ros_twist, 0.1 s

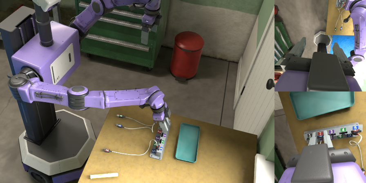R 720 -21 62, 37 6 -93, 17 -99 0, 25. L 521 155 424, 0 0 -100, 0 -100 0, 94. Camera 959 -1032 1407, -25 63 -73, 90 43 6

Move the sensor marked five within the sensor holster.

right_twist: {linear: {x: 0.001, y: 0.000, z: 0.054}, angular: {x: 0.00, y: 0.00, z: 0.00}}
right_gripper: {position: 0.000}
left_twist: {linear: {x: 0.000, y: 0.000, z: 0.000}, angular: {x: 0.00, y: 0.00, z: 0.00}}
left_gripper: {position: 0.094}
